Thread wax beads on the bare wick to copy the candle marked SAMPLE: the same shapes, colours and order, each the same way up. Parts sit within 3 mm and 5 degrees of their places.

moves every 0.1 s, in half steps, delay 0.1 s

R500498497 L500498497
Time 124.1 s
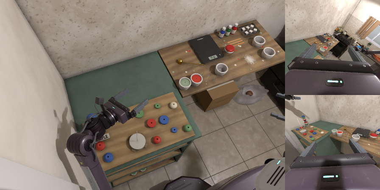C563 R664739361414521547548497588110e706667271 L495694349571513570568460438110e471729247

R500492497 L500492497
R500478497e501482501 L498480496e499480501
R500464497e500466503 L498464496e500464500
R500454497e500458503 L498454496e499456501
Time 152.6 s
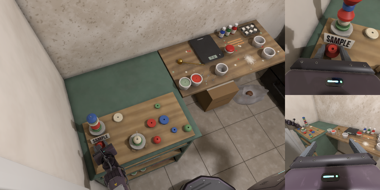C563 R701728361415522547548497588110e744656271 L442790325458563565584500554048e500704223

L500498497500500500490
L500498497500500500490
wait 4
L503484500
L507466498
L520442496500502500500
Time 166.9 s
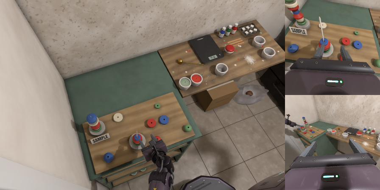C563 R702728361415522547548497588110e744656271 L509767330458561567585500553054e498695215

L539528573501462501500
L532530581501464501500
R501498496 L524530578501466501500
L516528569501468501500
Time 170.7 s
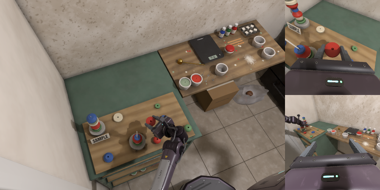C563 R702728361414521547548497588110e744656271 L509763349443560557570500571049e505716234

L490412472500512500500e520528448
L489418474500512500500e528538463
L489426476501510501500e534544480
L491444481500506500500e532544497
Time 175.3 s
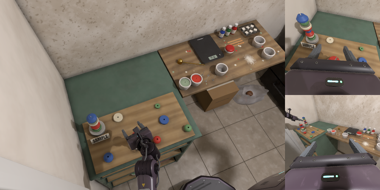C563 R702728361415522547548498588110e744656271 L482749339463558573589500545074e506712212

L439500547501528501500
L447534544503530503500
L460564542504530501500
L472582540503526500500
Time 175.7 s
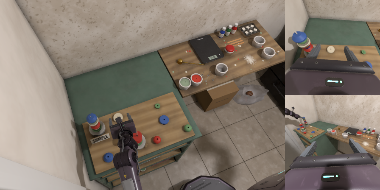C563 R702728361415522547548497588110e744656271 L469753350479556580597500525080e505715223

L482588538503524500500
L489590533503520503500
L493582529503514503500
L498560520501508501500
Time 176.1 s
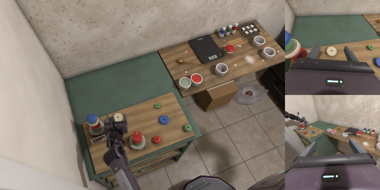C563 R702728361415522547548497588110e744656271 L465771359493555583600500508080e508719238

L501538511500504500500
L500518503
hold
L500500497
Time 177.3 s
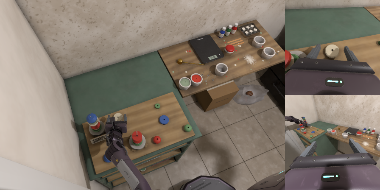C563 R702728361415522547548498588110e744656271 L465788366496554584600500505080e512720253

L500514500500500500460
L500506497500500500460
hold
L501500496500500500460
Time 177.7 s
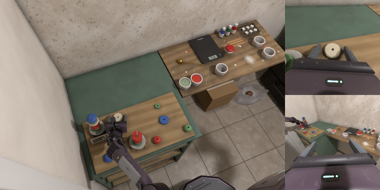C563 R702728361415522547548497588110e744656271 L465790366496554584600500505056e513720256

L500500497500500500460
L500500497500500500490
L500500497500500500490
L501500496500500500490
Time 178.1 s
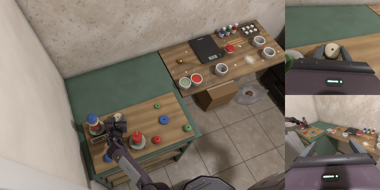C563 R702728361415521547548498588110e744656271 L465790366496554584600500505055e513720256

hold
hold
L501486496
L501470493500498500500
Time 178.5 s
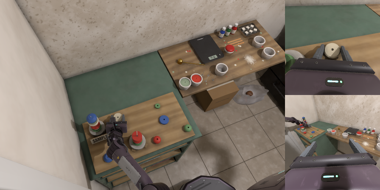C563 R702728361415522547548498588110e744656271 L465790366496555584600500505055e513720255

L501448482e488510448
L502434464500496500500e484508429
L503426446500494500500
L507426436501494501500
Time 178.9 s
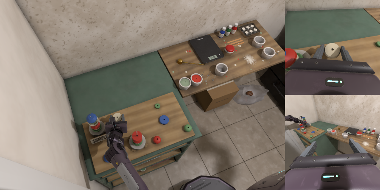C563 R702728361414522547548497588110e744656271 L466775357492555583600500510055e509721238

L511430432503494500500
L511430432501492499500
L512428436500492500500
L515426438500492500500
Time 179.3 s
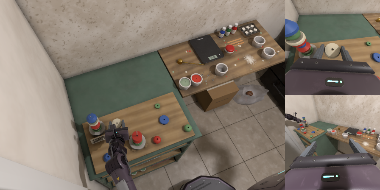C563 R702727361415521547548497588110e744656271 L468761344487555583599500515055e506715218

L517424437501492499500e489444428
L517424437501492499500
L517432443501492499500e498438439
L517440451500494500500e513476450
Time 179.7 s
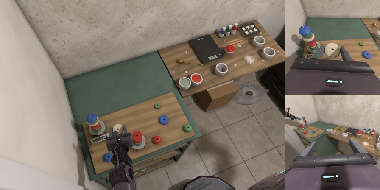C563 R702727361414521547548497588110e744656271 L472745331482554582598500521055e504701202

L511456458500494500500e521508462
L503472470
L498488485
L497496494
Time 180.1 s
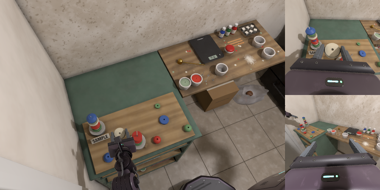C563 R702728361415521547548497588110e744656271 L474739325480555581597500524055e508702196

hold
L500498497
L503498497
L516498501
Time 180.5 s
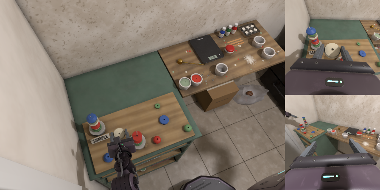C563 R702728361415522547548497588110e744656271 L474739325480555581597500524055e508702196

L530498506
L550498510
L566500514
L566502514
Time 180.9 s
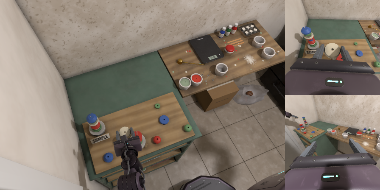C563 R702728361415522547548497588110e744656271 L484739328480555581597500524055e508703196

L556502510
L538506505
L523506505
L510508501
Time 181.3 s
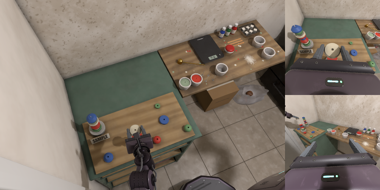C563 R702728361415522547548497588110e744656271 L493740330480554581597500524055e508703197

L504512498
L500516497
L500520497
L500534497
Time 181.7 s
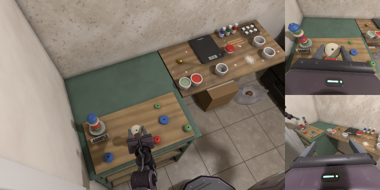C563 R702728361415522547548497588110e744656271 L493745330480554582597500524055e508705197

L500548497
L500560497
L500562497
L500548497
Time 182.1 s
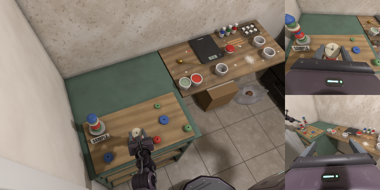C563 R702728361415522547548497588110e744656271 L493756330480555581597500524055e510709198

L500528497500498500523
L500512497
L500504497500500500500
hold
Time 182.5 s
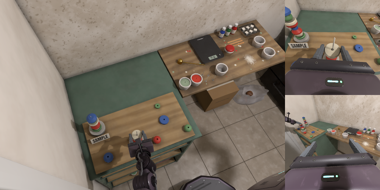C563 R702728361415522547548498588110e744656271 L493760330480555581597500524055e511711198

hold
hold
L500498497
hold
hold
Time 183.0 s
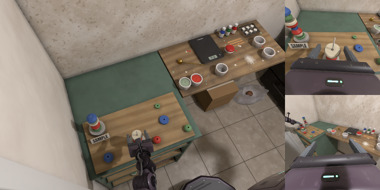C563 R702728361415522547548497588110e744656271 L493760330480555581597500524078e511711198

hold
L503492484
L510484468
L528476455500502500500
L547474451497504500500e516474455
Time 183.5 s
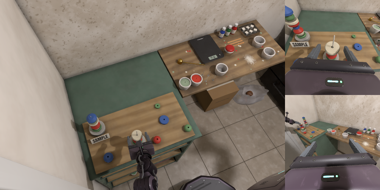C563 R702728361415522547548498588110e744656271 L496757325480555581597500524078e512706193

L572486468496508499500e516492474
L589504494496510499490
L597520518496512499500
L598530529497516500500
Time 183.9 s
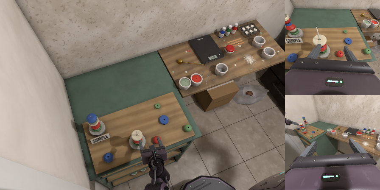C563 R702728361415521547548497588110e744656271 L517759324488558581599500515068e513706191

L597536536497516500500e510562539
L597538536496516499500e528582541
L599534536499518499500
L601532538499520499500
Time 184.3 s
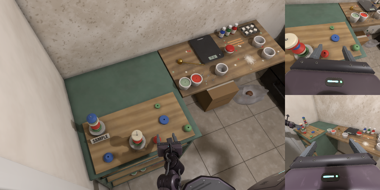C563 R702728361415522547548498588110e744656271 L536766331496559580600500504068e517721200

L600532539497518500500
L598530538497518500500
L591532537497518500500
L580534534497516500500e538546548
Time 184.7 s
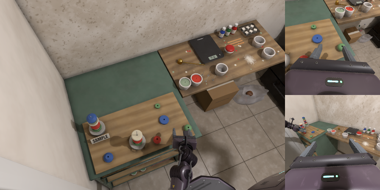C563 R702728361415522547548498588110e744656271 L557773341507561579600501491068e524734212

L554532524499510499500e531534534
L528526514e519520520
L509514505500502500500e508508510
hold
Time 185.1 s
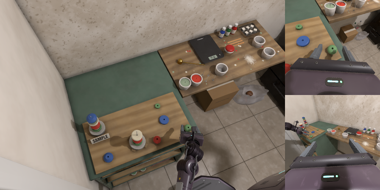C563 R702728361415522547548498588110e744656271 L565779345511562578599500486068e529739217

hold
hold
L500508503
L502520510
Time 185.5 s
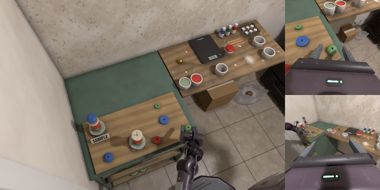C563 R702728361415522547548498588110e744656271 L565780345511562577599500485068e529739218

L502532515
L501542517
L501538511
L502528504501500499460
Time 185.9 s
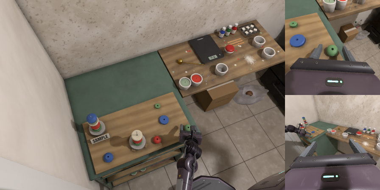C563 R702728361415522547548498588110e744656271 L565788349511562577599500485068e532741221

L500516500501500499460
L499506499500500500460
L499500499
L499500499500500500460
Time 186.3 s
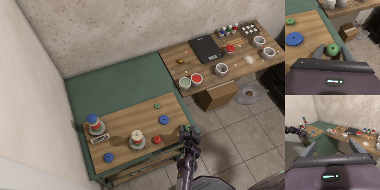C563 R702728361415521547548498588110e744656271 L566790349512562578599500485043e532742222

L500498497500500500460
L500498497500500500490
L499500499500500500490
L499500499500500500490
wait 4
L496482496
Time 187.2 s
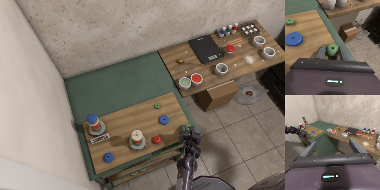C563 R702728361415521547548498588110e744656271 L566790349512562577599500485042e532742222

L488464495500498500500
L467446489500494500500e487490485
L444434484501488499500
L425432478501484499500
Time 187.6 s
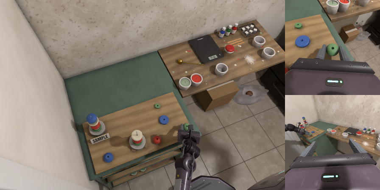C563 R702728361414521547548498588110e744656271 L559780348508562578600500490042e529739218

L413434477500484500500
L408436476500484500500e469468475
L410436475500482500500
L412434475500482500500
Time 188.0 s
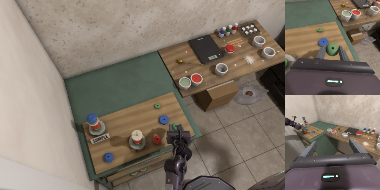C563 R702728361415522547548498588110e744656271 L539765343498562579600499503042e522732212

L415430477499482501500
L417426479500484500500
L417424479500484500500e473468494
L421430477500484500500e476470497
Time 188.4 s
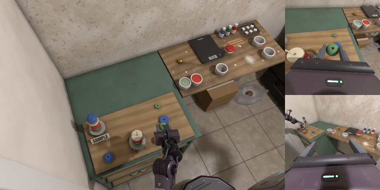C563 R702728361414521547548498588110e744656271 L521750338488562578599500516042e515724210

L427438480500486500500e476470500
L443452483500490500500e480476501
L463470488500492500500
L481486494
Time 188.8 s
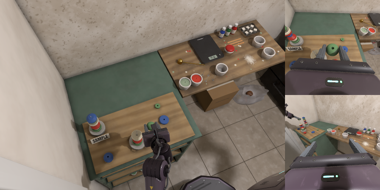C563 R702728361415522547548497588110e744656271 L509739334482562576597499524042e511718209

hold
L500498497
hold
L498498496
L488498495
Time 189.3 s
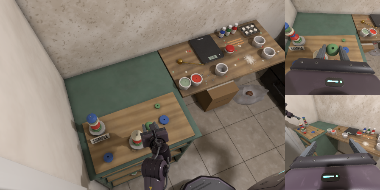C563 R702728361415522547548498588110e744656271 L508739334481562576597500524042e510718209

L477498493
L463500488
L450502484
L451502483
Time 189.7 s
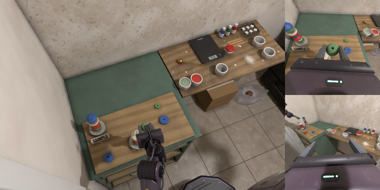C563 R702728361415522547548498588110e744656271 L499739332481562576597500524042e510716206

L457504485
L471506490
L484506494
L493508496
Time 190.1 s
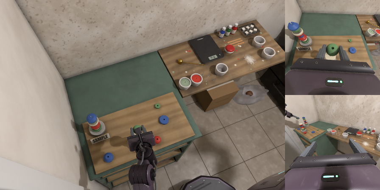C563 R702728361415522547548497588110e744656271 L494740330481562576597500524042e510714204

L497510497
L500514497
L501518496
L501528496e514516496
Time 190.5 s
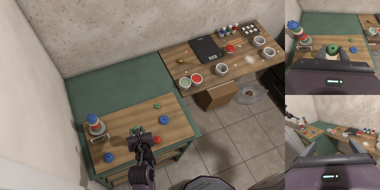C563 R702728361415522547548498588110e744656271 L493743330481562576597500524042e511716203

L500540497
L499548499
L500550497
L501538496
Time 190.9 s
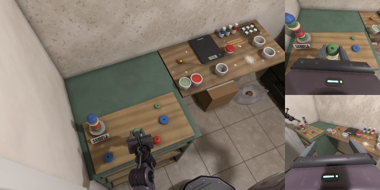C563 R702728361415522547548497588110e744656271 L493755330481562576597500524042e515719202

L500522497500500500524
L501510499
hold
hold
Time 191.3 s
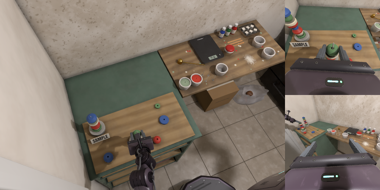C563 R702728361415522547548497588110e744656271 L493757330481562576597500524046e515720202

hold
hold
hold
L500500497
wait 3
L501494484
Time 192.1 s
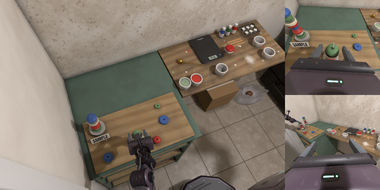C563 R702728361415522547548497588110e744656271 L493757330481562576597500524066e515720202

L503488467501498501500
L499486445501494501500e520490454
L487492428500488500500e535494443
L467510427500480500500
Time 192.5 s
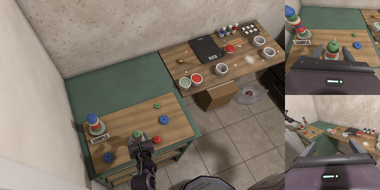C563 R702728361415522547548497588110e744656271 L493755322478562576596500528066e520718192

L443530435501472501510
L426548454501468501500
L415556472501466501500
L411556479503466503500
